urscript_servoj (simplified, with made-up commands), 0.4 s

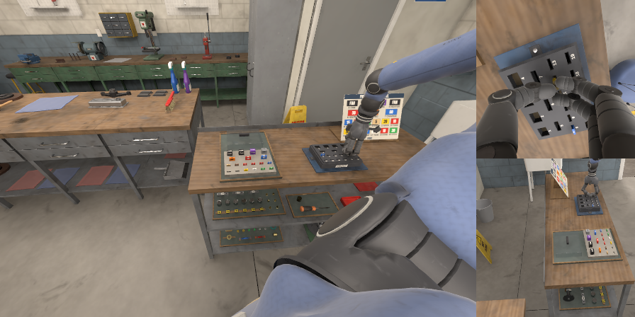R joints 18 122 -56 102 -49 21 -35, 334 -924 68, 1 -3 -100, -57 82 -3, 0, tips 0 -11 159, 15 9 160, -15 5 159. Torso joints 647. Base. Head -37 40. Camera 119 -61 612, 61 -46 -65, -61 -80 0
servoj([0.3115, 2.1363, -0.9794, 1.7767, -0.8597, 0.3724, -0.6126])
rq_move(255)
set_thumb([0.000, -0.011, 0.159])
set_index([0.015, 0.009, 0.160])
set_middle([-0.015, 0.005, 0.159])
set_torso([0.647])
set_base([0.000, 0.000, 0.0000])
set_head([-0.6502, 0.7003])

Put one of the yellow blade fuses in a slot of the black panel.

servoj([0.3118, 2.1318, -0.9844, 1.7749, -0.8558, 0.3692, -0.6132])
set_thumb([0.000, -0.008, 0.157])
set_index([0.015, 0.005, 0.159])
set_middle([-0.015, 0.005, 0.158])
set_base([0.000, 0.000, -0.0002])
set_head([-0.6477, 0.7006])
